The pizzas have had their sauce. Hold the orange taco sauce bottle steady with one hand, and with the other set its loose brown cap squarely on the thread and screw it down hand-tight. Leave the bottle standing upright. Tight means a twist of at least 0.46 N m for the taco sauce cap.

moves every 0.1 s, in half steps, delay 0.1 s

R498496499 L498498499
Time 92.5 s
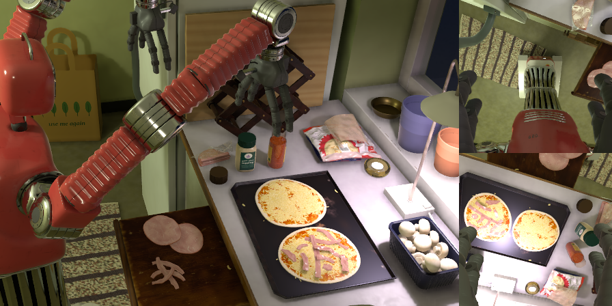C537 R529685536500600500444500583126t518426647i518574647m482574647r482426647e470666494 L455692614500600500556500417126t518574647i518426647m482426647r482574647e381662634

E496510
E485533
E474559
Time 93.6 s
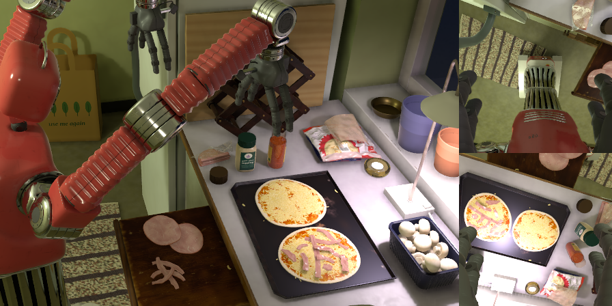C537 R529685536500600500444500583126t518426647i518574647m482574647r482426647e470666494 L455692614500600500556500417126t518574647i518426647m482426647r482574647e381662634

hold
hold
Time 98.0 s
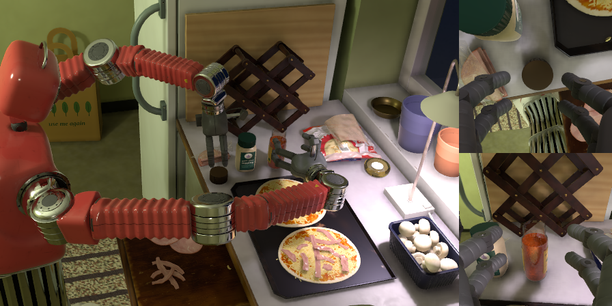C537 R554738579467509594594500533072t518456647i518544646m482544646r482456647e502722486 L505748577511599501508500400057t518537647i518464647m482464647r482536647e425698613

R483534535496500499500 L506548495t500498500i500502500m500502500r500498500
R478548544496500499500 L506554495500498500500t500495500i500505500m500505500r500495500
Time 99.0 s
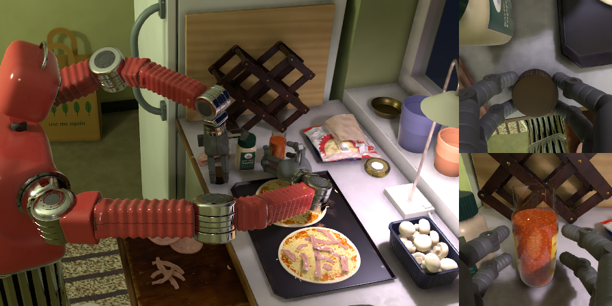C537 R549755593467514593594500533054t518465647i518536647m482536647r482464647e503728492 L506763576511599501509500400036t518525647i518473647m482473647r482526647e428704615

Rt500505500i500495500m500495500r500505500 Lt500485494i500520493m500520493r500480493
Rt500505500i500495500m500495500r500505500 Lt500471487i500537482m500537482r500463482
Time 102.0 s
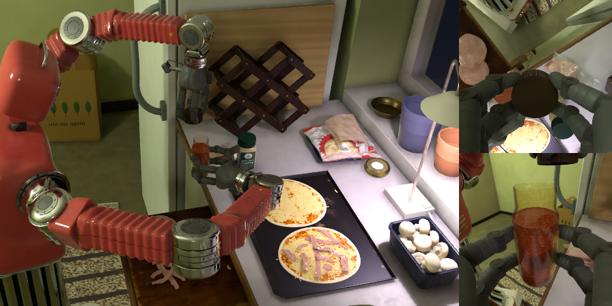C537 R491745570427514567568501573042t518472646i518530646m482529646r482474646e494718461 L485719585497600496515504599029t520521645i518476645m482476646r482523646e410675612

R450492527500490500500 L463482464503404509500i502546473m502547472r502454472
R460492521502492501500 L466494467503410509500i502546473m502547472r502454472
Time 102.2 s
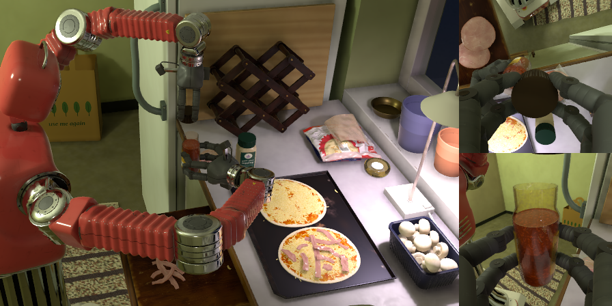C537 R485745573425514565565501576042t518472646i518530646m482529646r482474646e495717463 L482716582495600496481503598029t520521645i518476645m482476646r482523646e407671608

R472494517502494501500 L477510478502432507500i502546473m502547472r502454472
R482494511 L490516491501460502500i502546473m502547472r502454472
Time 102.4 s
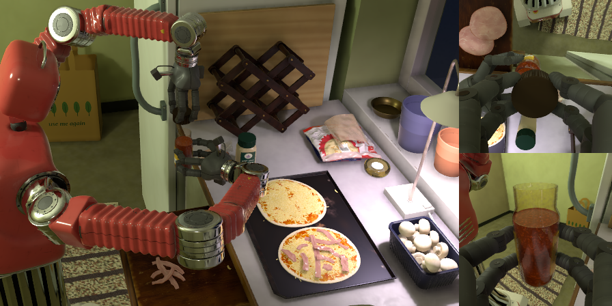C537 R481745575423513563563500577042t518472646i518530646m482529646r482474646e496717465 L479716578493600495452501588029t520521645i518476645m482476646r482523646e405669607

L496512499i502546473m502547472r502454472
L498502499500494500500i502546473m502547472r502454472
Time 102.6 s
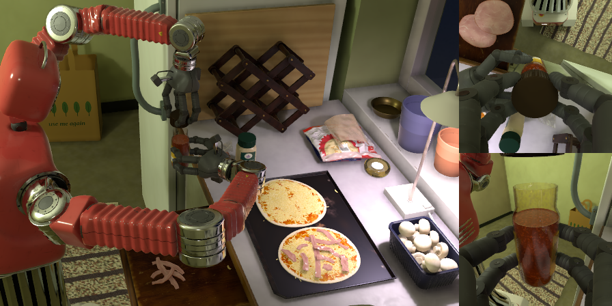C537 R480744576423513562562500578042t518472646i518530646m482529646r482474646e496717466 L478718578493600495443500582029t520521645i518476645m482476646r482523646e405669607

Li502546473m502547472r502454472
Li502546473m502547472r502454472
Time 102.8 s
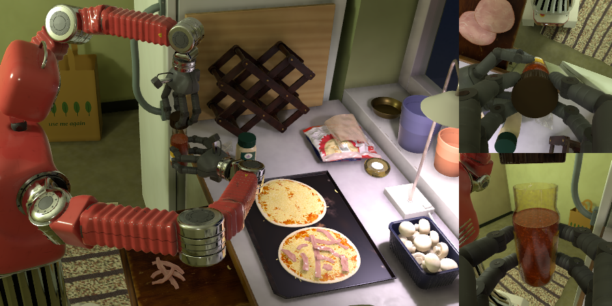C537 R480744576423513562562500578042t518472646i518530646m482529646r482474646e496717466 L478719578493600495442500581029t520521645i518476645m482476646r482523646e405669607

R498498499 Li502546473m502547472r502454472
Li502546473m502547472r502454472
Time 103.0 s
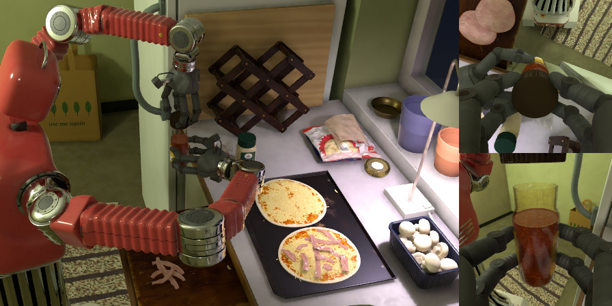C537 R480744576423513562563500578042t518472646i518530646m482529646r482474646e496717466 L478719578493600495442500581029t520521645i518476645m482476646r482523646e405669607

Li502546473m502547472r502454472
R498498499 Li502546473m502547472r502454472
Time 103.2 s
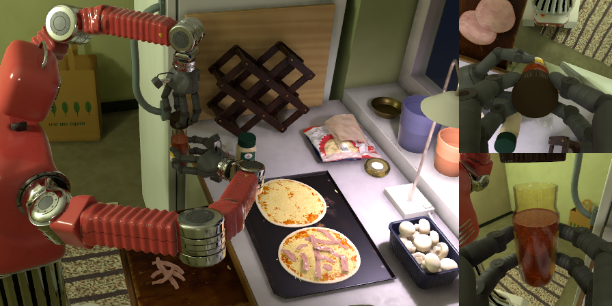C537 R480745576423513562563500578042t518472646i518530646m482529646r482474646e496717466 L478719578493600495442500581029t520521645i518476645m482476646r482523646e405669607

Li502546473m502547472r502454472
Li502546473m502547472r502454472
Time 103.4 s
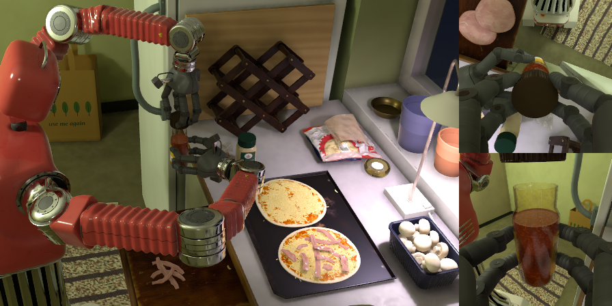C537 R480745576423513562562500578042t518472646i518530646m482529646r482474646e496717466 L478719578493600495442500581029t520521645i518476645m482476646r482523646e405669607

Li502546473m502547472r502454472
Li502546473m502547472r502454472
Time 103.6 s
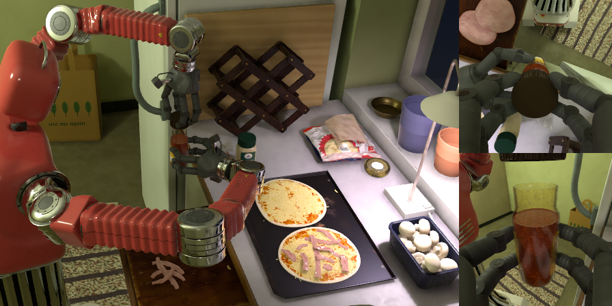C537 R480745576423513562563500578042t518472646i518530646m482529646r482474646e496717466 L478719578493600495442500581029t520521645i518476645m482476646r482523646e405669607

L498498499i503546473m503547472r503454472
L498502499i503546473m503547472r503454472
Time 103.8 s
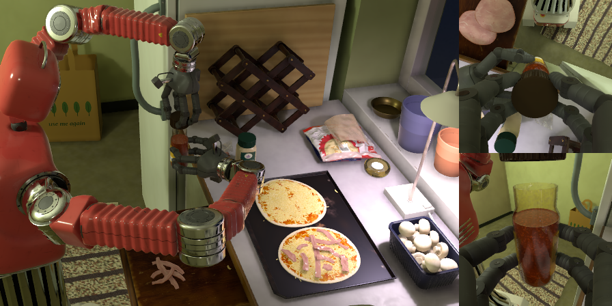C537 R480745576423513562563500578042t518472646i518530646m482529646r482474646e496717466 L478719578493600495442500582029t520521645i518476645m482476646r482523646e405669607

L498506501i503546473m503547472r503454472
L498512501t498469485i503546473m503547472r503454472
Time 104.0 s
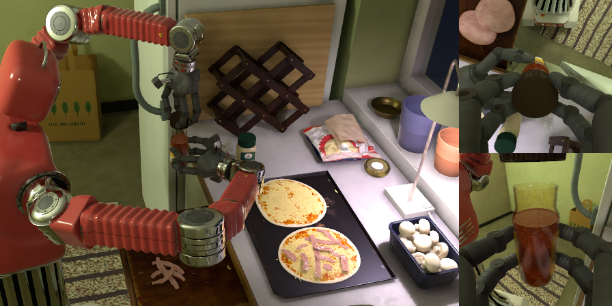C537 R480745576423513562563500578042t518472646i518530646m482529646r482474646e496717466 L478720578493600495442500582029t520521645i518476645m482476646r482523646e405669608

L498516501i503546473m503547472r503454472
L498520499499500502500i503546473m503547472r503454472
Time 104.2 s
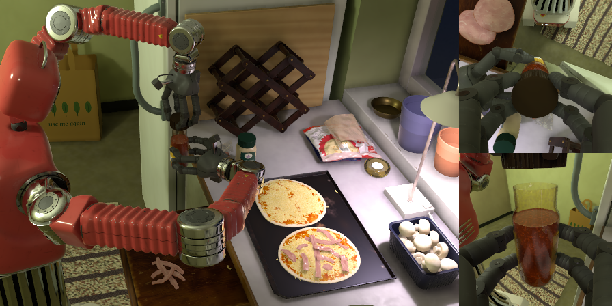C537 R480745576423513562563500578042t518472646i518530646m482529646r482474646e496717466 L478721578493600495442500582029t520521645i518476645m482476646r482523646e405669608

L498520499i503546473m503547472r503454472
L498522499i503546473m503547472r503454472
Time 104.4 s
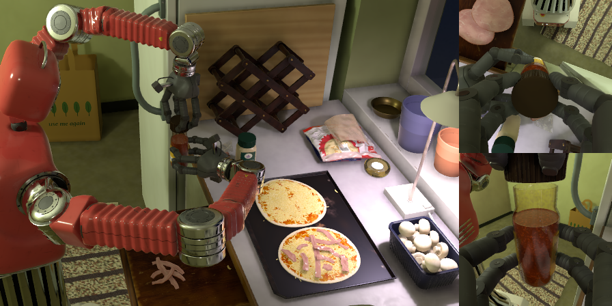C537 R480745576423513562563500578042t518472646i518530646m482529646r482474646e496717466 L478723578492600495442500581029t519521645i518476645m482475646r482523646e405669609

L498520499i503546473m503547472r503454472
L498518499i503546473m503547472r503454472
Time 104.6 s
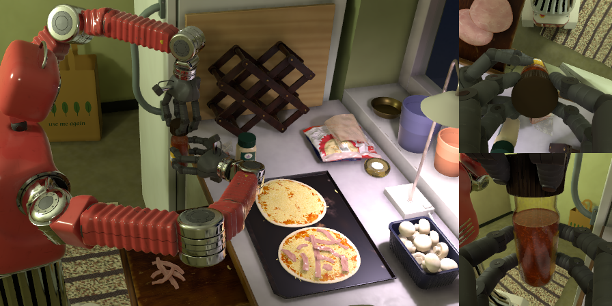C537 R480745576423513562563500578042t518472646i518530646m482529646r482474646e496717466 L478726579492600495442500581029t519521645i518476645m482475646r482523646e405670610

L496514499i503546473m503547472r503454472
L498510499i503546473m503547472r503454472
